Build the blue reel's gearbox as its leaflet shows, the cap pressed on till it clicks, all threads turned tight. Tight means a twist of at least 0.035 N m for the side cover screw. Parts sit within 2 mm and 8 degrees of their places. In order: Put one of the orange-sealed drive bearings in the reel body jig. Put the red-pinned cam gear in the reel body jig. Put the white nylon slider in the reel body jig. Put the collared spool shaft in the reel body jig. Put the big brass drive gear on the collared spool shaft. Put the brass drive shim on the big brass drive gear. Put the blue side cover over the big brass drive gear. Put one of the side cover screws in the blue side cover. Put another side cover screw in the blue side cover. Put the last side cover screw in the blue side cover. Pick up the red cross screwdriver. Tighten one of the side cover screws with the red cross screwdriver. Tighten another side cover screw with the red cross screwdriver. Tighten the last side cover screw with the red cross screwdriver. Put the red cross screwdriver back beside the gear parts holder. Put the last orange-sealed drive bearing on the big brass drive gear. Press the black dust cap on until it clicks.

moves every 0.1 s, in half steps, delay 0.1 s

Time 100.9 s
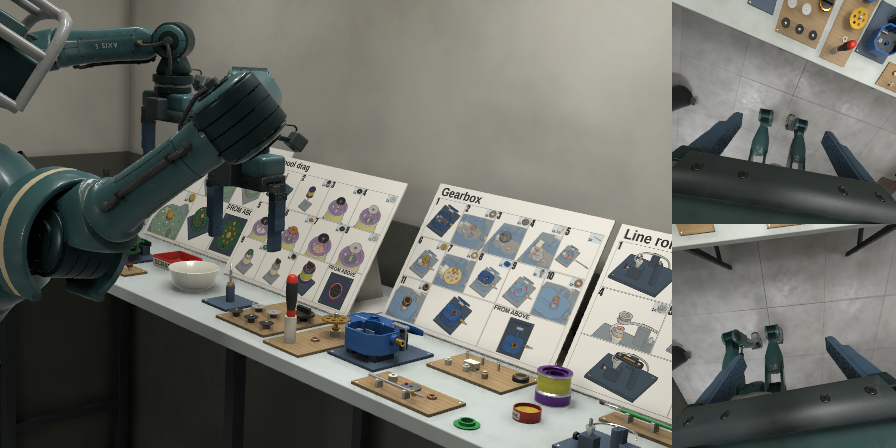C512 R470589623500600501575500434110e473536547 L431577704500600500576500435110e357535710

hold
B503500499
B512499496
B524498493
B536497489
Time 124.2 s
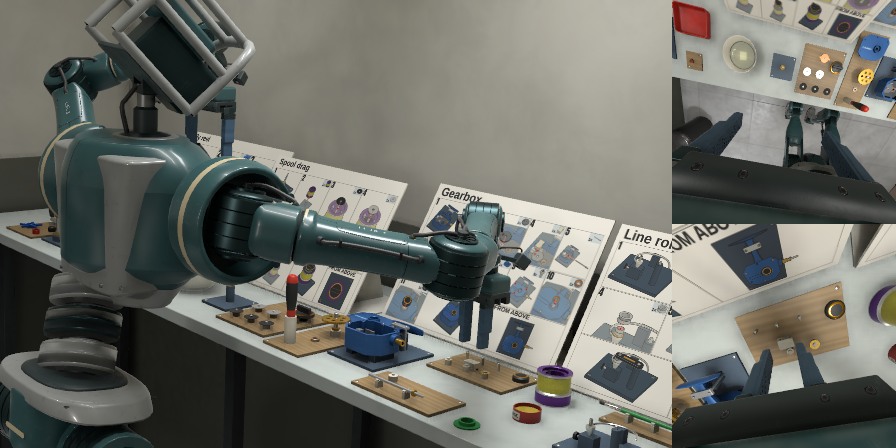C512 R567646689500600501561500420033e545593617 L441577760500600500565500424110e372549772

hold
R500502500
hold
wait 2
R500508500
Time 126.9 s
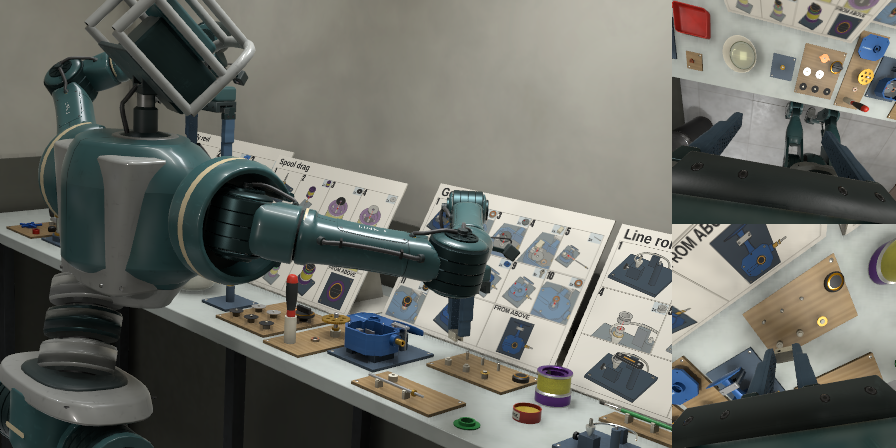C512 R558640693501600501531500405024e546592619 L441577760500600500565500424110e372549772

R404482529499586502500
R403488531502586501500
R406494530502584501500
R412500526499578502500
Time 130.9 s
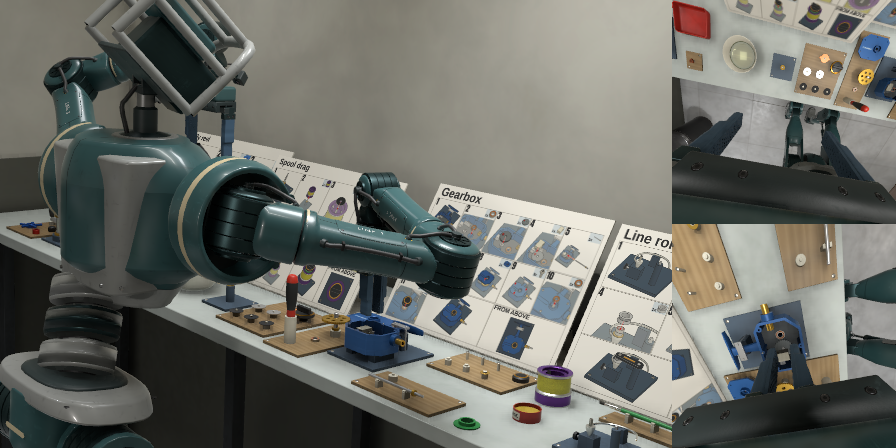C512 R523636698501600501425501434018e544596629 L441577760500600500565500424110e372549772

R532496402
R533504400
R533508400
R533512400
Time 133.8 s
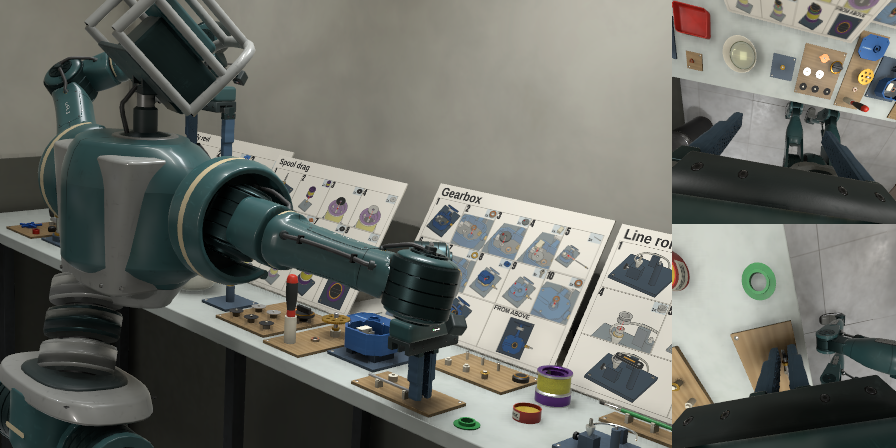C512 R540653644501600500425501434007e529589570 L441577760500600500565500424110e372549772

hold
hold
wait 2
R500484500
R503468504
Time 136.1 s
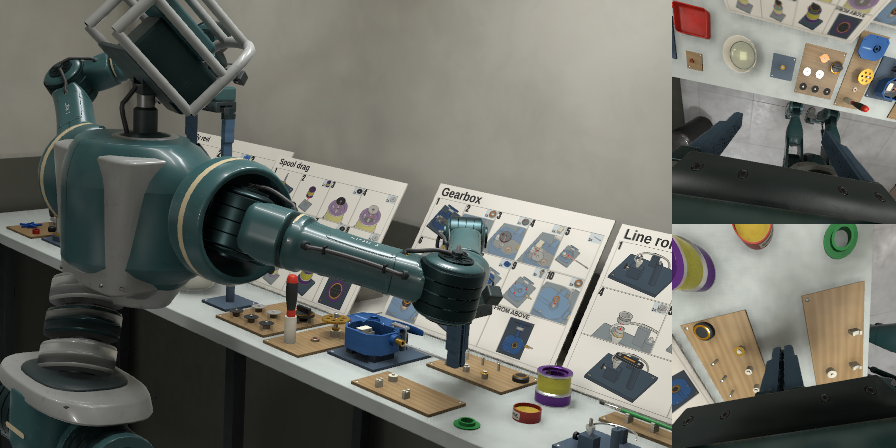C512 R556648667500600501425501434004e541595593 L441577760500600500565500424110e372550772

R493500505
R492500507
R492500507
R491500509
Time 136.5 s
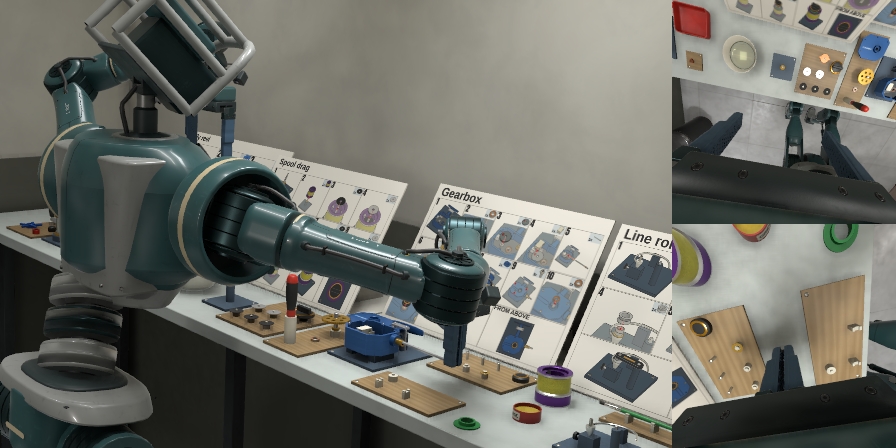C512 R555648668499600502424501434004e541595593 L441577760500600500565500424110e372550772

R491500509
hold
hold
R500498500
hold
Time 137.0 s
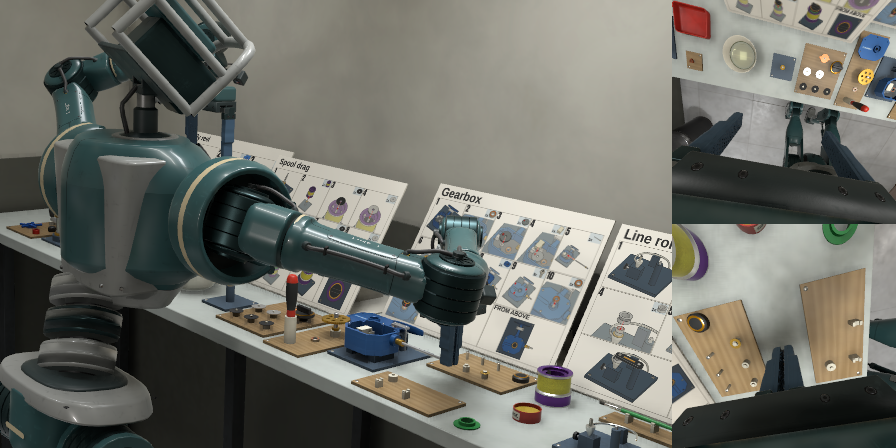C512 R554648669499600502424501434004e541596595 L441577760500600500565500424110e372550772

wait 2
R494500508
R486500515502500501500
R478500523
R473500529
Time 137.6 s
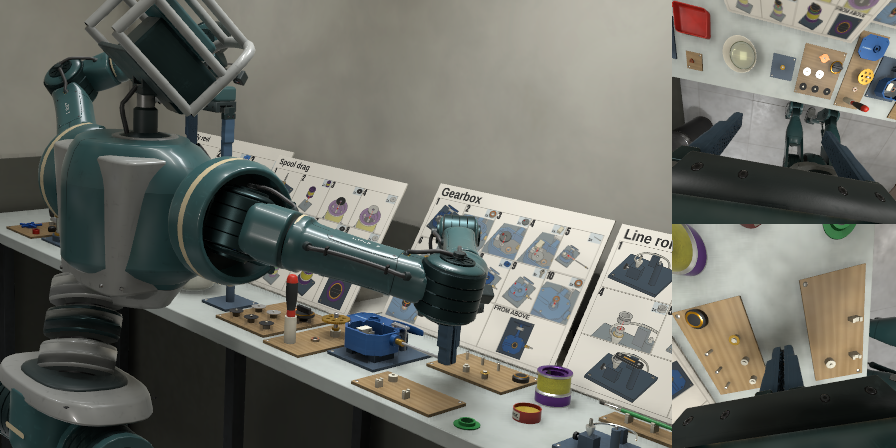C512 R552648671499600502425501434004e542596596 L441577760500600500565500424110e372550772

R471498533
R470498534
R474498532
R476500526
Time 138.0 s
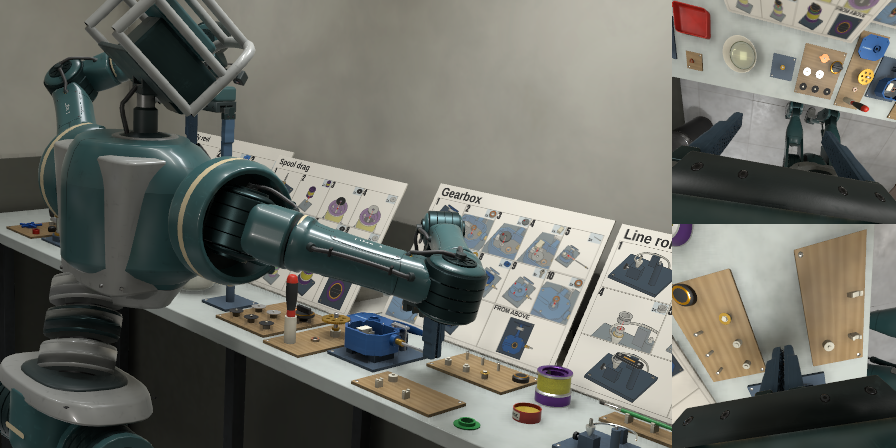C512 R546648678499600502424501435004e543597602 L441577760500600500565500424110e372550772

R481500520
R487500514
hold
hold
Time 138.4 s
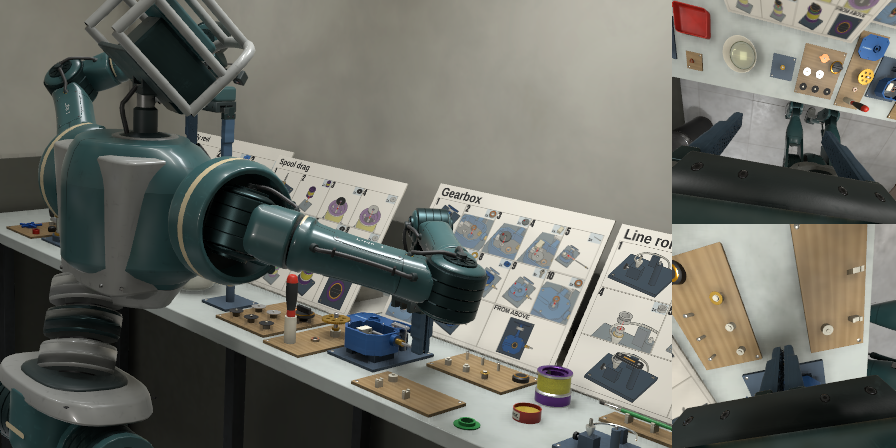C512 R542648683499600502424501434004e544599607 L441577760500600500565500424110e372549772

R500500500
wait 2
R496500503
R495500506
R492500507
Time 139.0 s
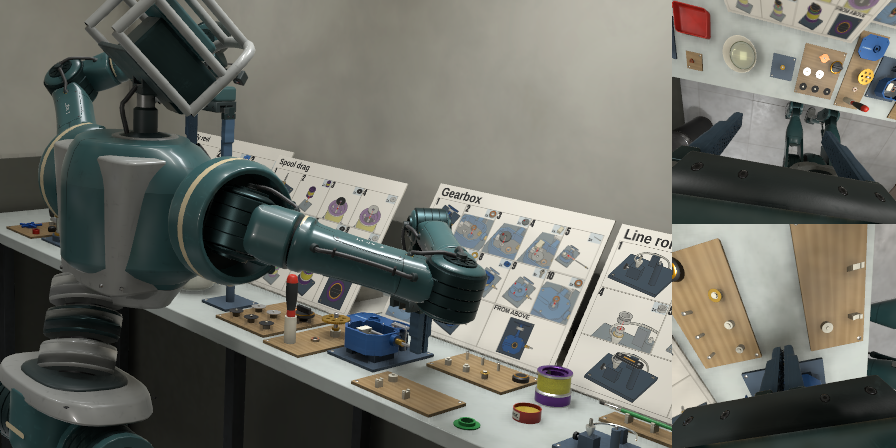C512 R542648683499600503424501435004e544599607 L441577760500600500565500424110e372550772

R492500507
R491500509
R491500509
R492500507
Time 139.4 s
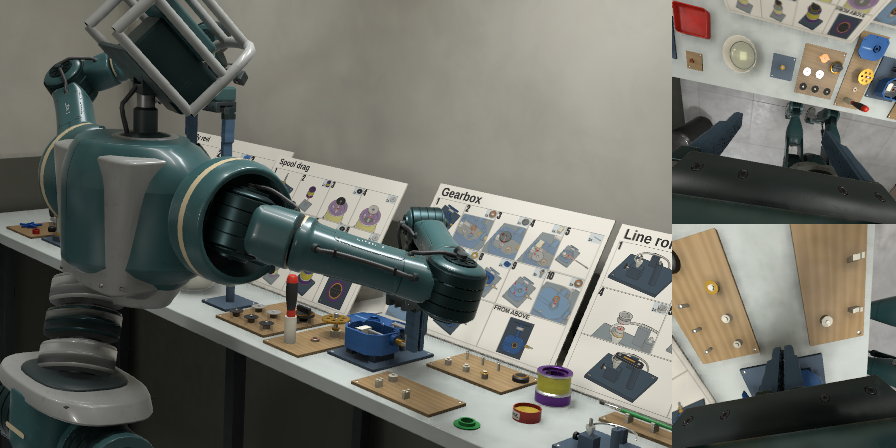C512 R540648685499600503424501435004e544599609 L441577760500600500565500424110e372550772

R494500508
hold
hold
R500500500
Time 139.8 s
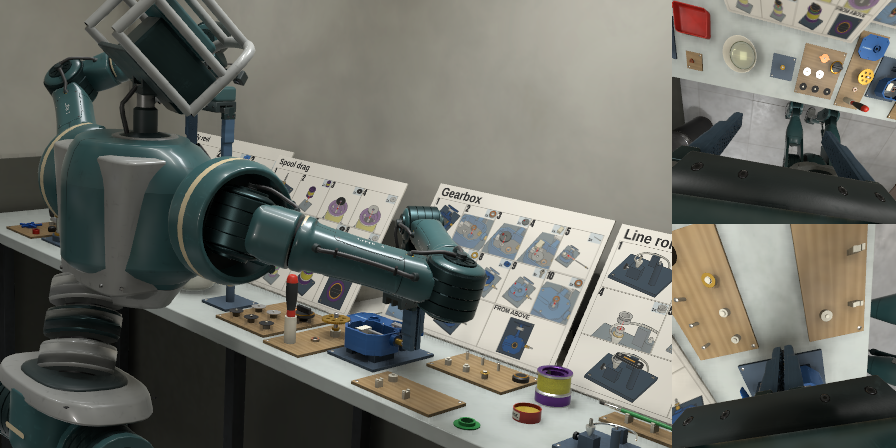C512 R539648686499600502425501434004e544599611 L441577760500600500565500424110e372550772

hold
R500500500501500498512
hold
hold
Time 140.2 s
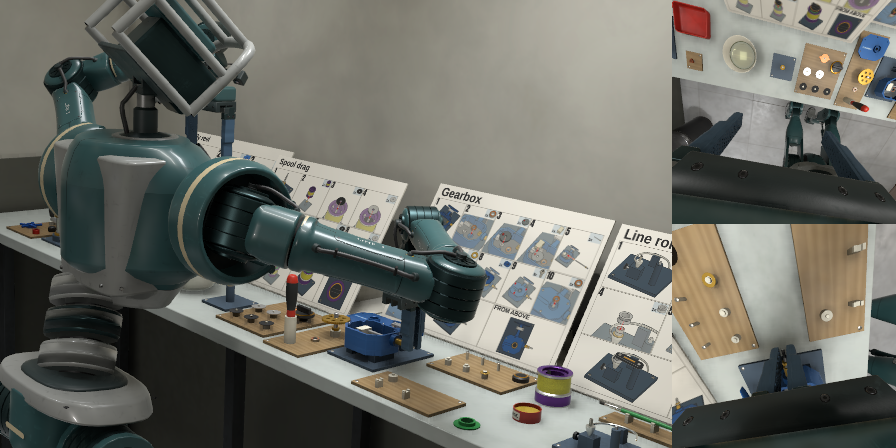C512 R539648686500600503425501434014e544599610 L441577760500600500565500424110e372550772

hold
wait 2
R500486500
R497470501500500500503
R491460509
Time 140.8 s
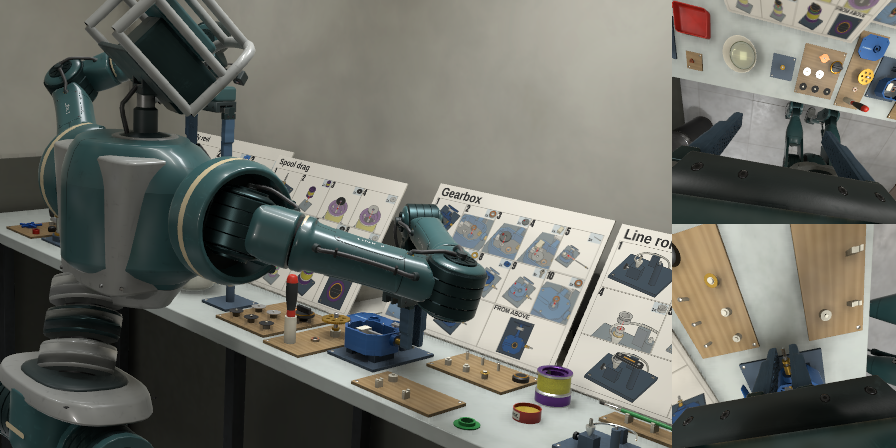C512 R539645686500600503424502434017e544599610 L441577760500600500565500424110e372550772

R483460521
R469466541498500499500
R452476557
R442486570
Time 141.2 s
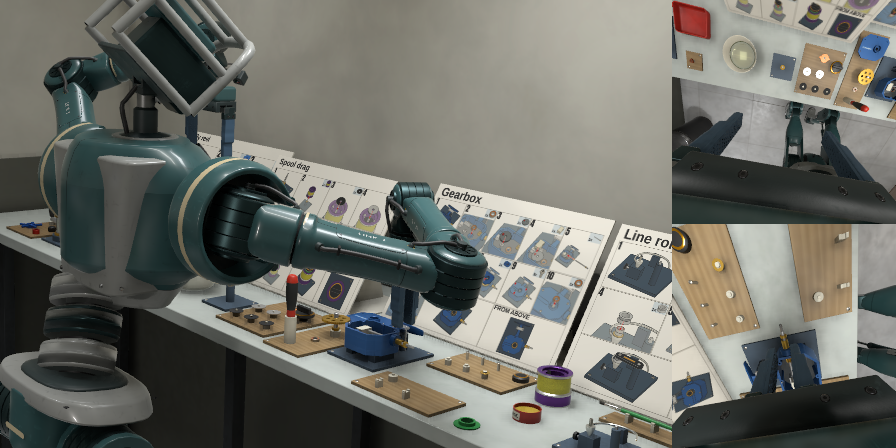C512 R534638693500600502425501434019e545596617 L441577759500600501565500424110e372550772

R439492575
R437500576498500499500
R437506574
R441508571
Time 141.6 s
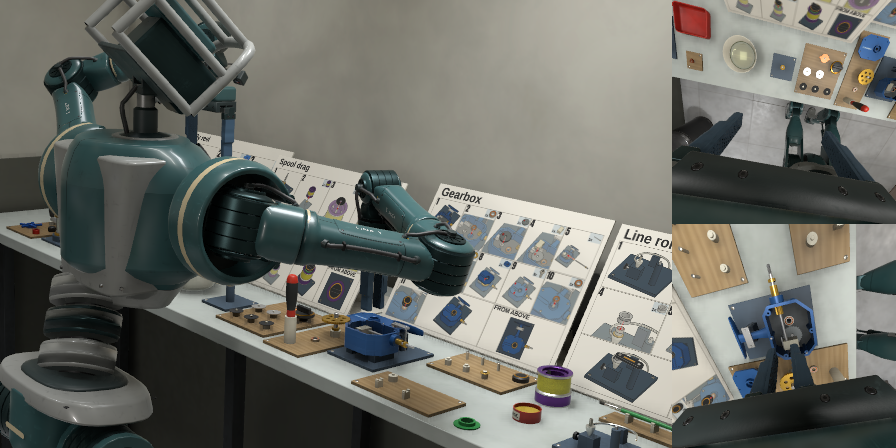C512 R521637709500600501425500434019e543597636 L441577760500600501565500424110e372549772

R446510565
R456514554
R467514542
R477514529
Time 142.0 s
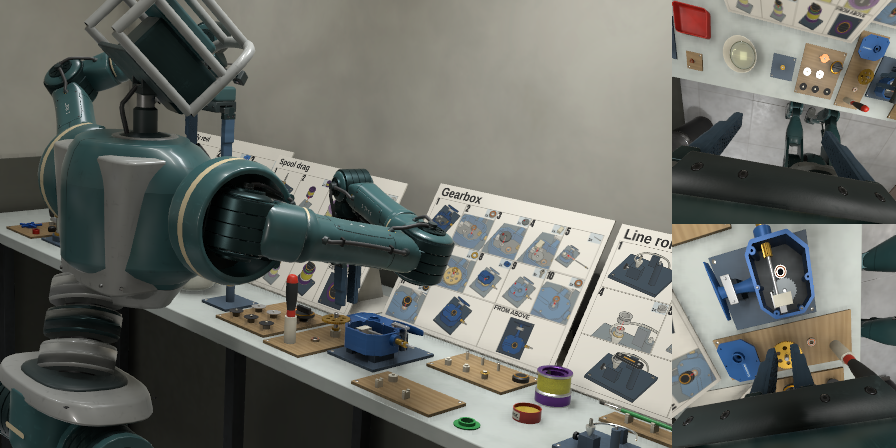C512 R510639723500600501424501434019e537597652 L441577760500600501565500424110e372549772

R483514521
R489512513500500500500
R495510506
hold
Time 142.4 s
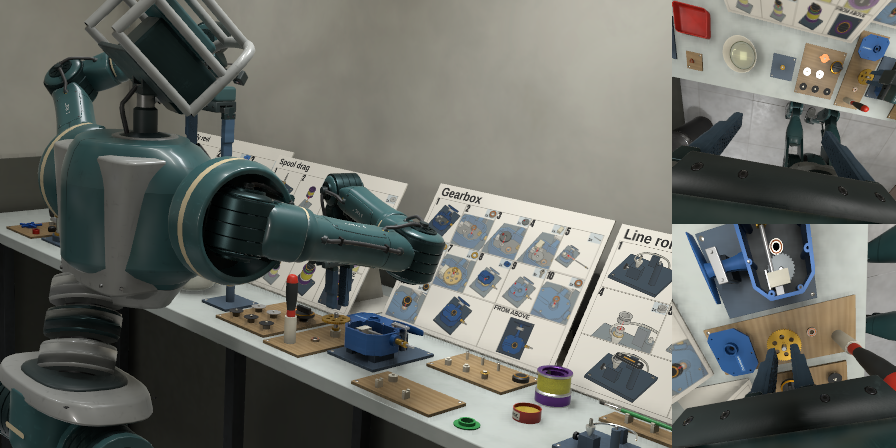C512 R507642727500600501424500435019e534598657 L441577760500600500565500424110e372549772

R500502500
hold
hold
R500506500
R500512500
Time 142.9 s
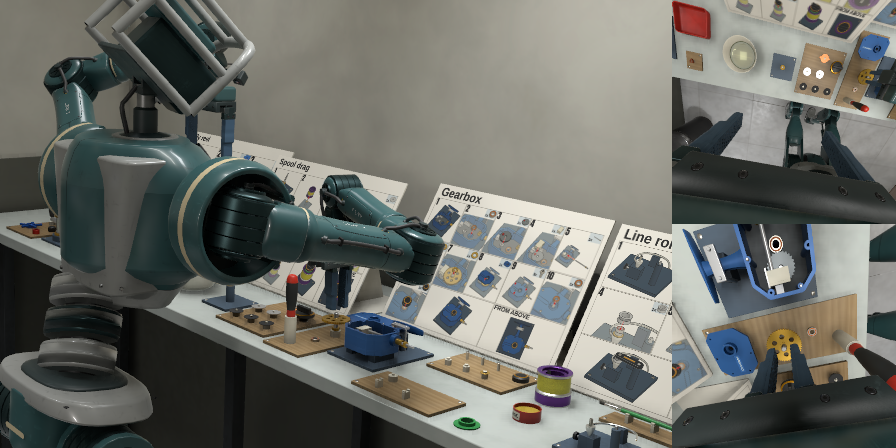C512 R507643727500600501424501435019e534599657 L441577760500600500565500424110e372550772

R500514500
R499516497
R499514497
R500508500
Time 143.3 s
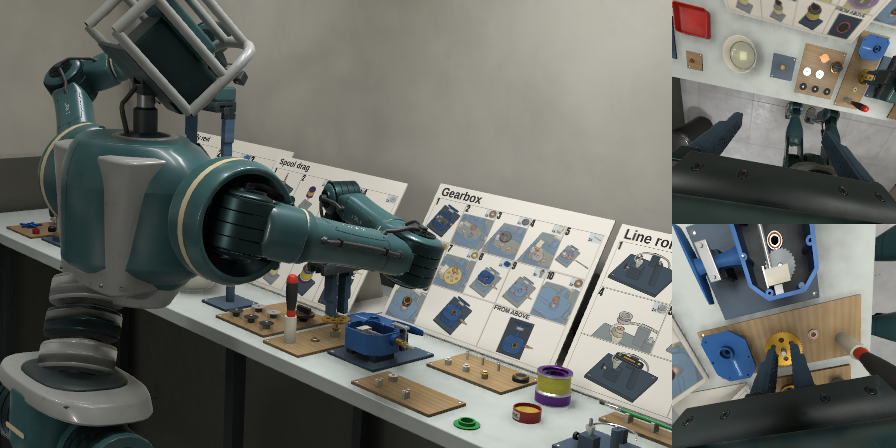C512 R507645727500600501424501435019e533600657 L441577760500600500565500424110e372550772

hold
hold
R500500500500500500481
hold
hold
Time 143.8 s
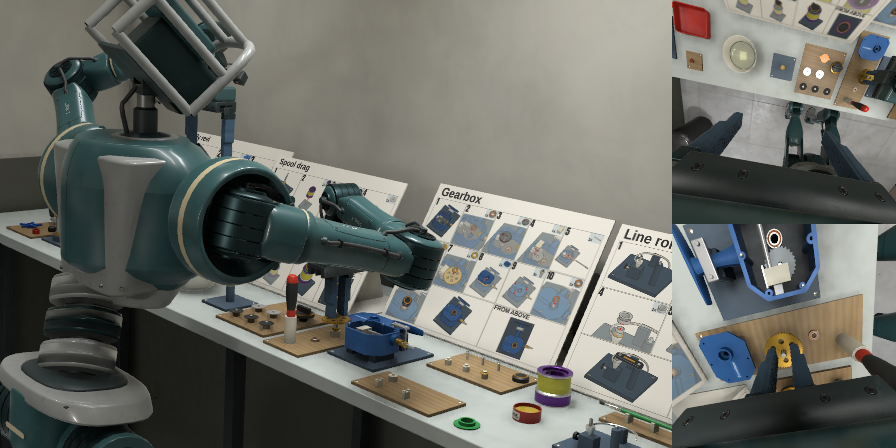C512 R507646726500600501424501435014e533600657 L441577760500600500565500424110e372550772

hold
hold
hold
R500486500
R500470500
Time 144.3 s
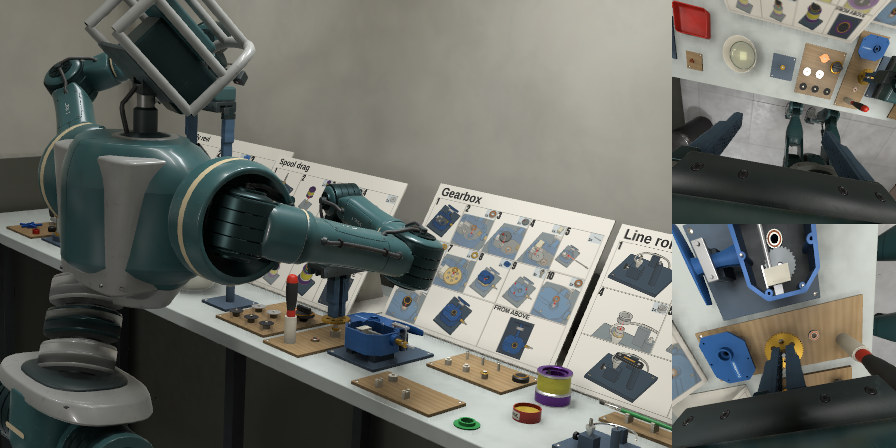C512 R507646726500600501424501435007e533601657 L441577760500600500565500424110e372550772

R500456500
R502452496
R511454483e517452488
R521462466e526454468
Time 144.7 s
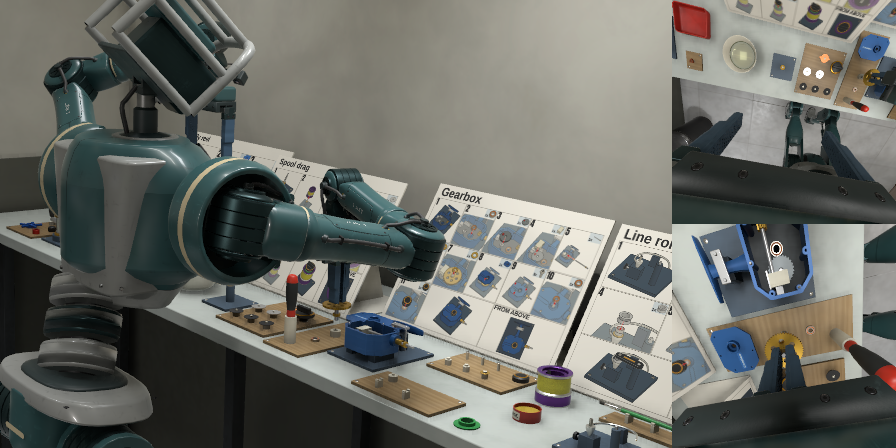C512 R507638726500600501424501434007e534596657 L441577760500600500565500424110e372550772

R535466446
R544472432
R549480426498500499500e534472421
R549490426e529472416
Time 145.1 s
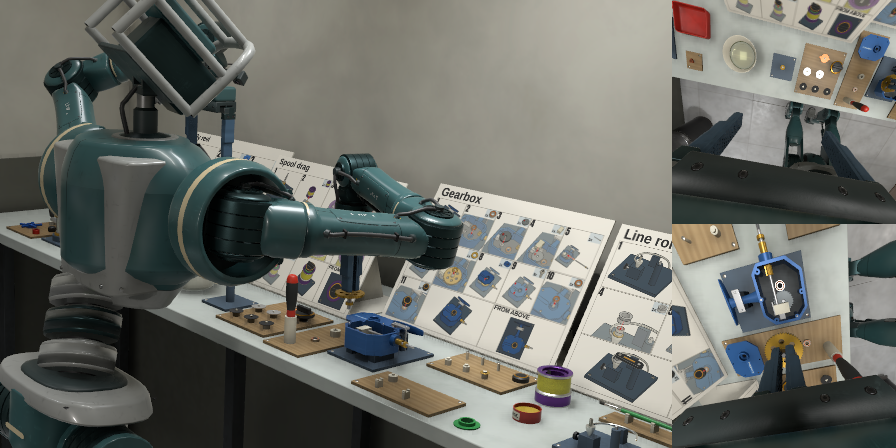C512 R514631716500600502424501435007e541590646 L441577760500600500565500424110e372550772

R542498436e521490425
R534508448e513502442
R522524468
R511534486
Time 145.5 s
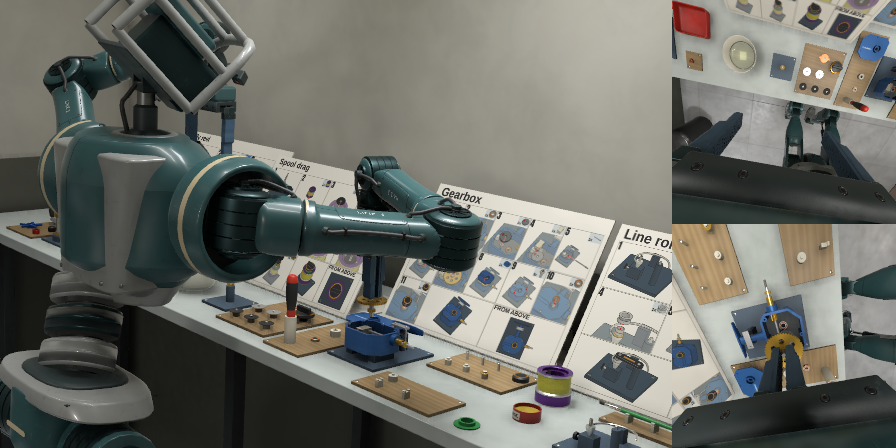C512 R523630701501600501424501434007e545586630 L441578759500600500565500424110e372549773

R503534495
R500528500
R500520500
R500512500
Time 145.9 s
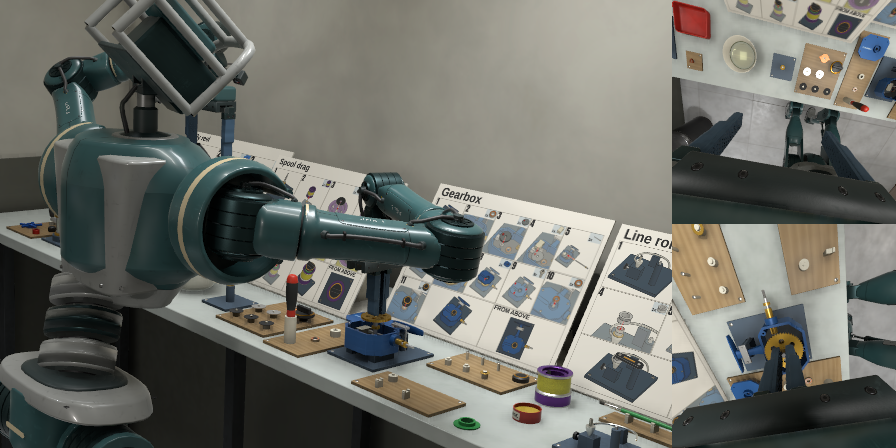C512 R524637699501600500424501434007e545590628 L441577760500600500565500424110e372549772

R500506500
hold
hold
hold
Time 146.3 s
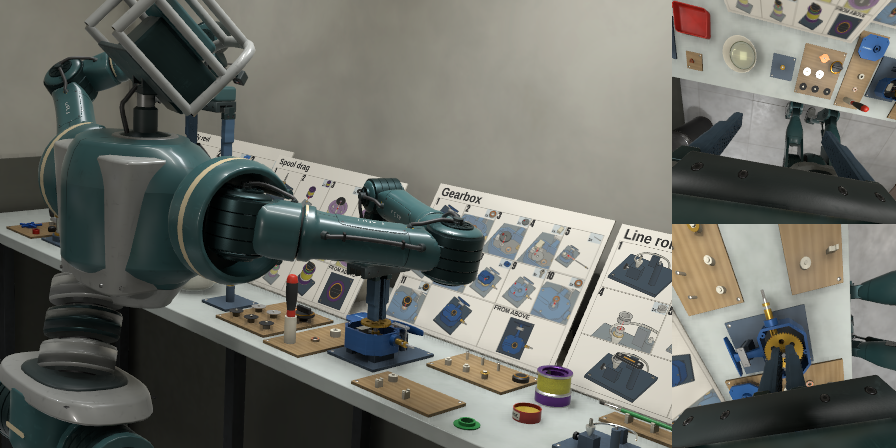C512 R524639699501600500424501434007e545590628 L441577760500600500565500424110e372549772

R500502500
R500506500499500502500
R500508500
R500508500499500502500
R500510500
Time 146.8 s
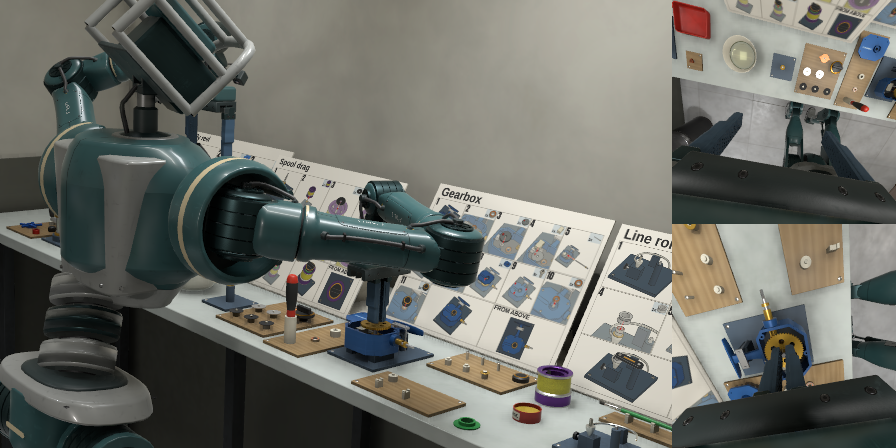C512 R524640699500600500424500434007e545591628 L441577760500600500565500424110e372549772

R500510500
R500508500
R499508502
R499508502
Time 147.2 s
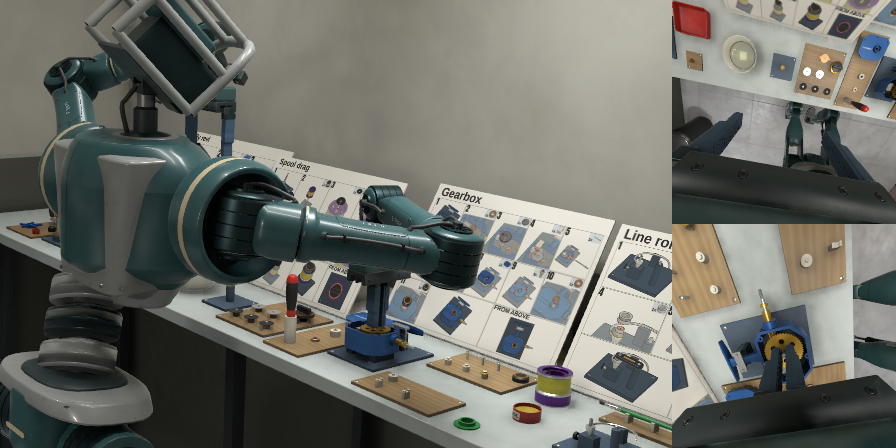C512 R524642699499600500424499434007e545592628 L441577760500600500565500424110e372549772

R500504500
hold
hold
R500500500500500500510
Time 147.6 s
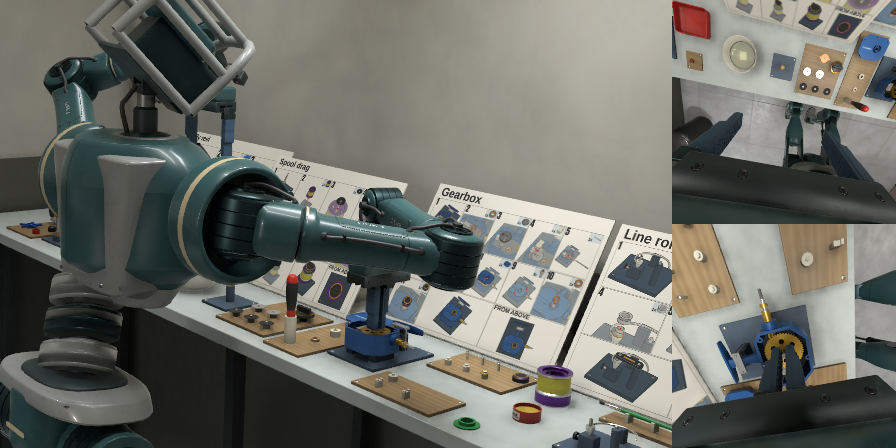C512 R524643699500600500424500434007e545593628 L441577760500600500565500424110e372549772

hold
hold
hold
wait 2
R503486499500500500509
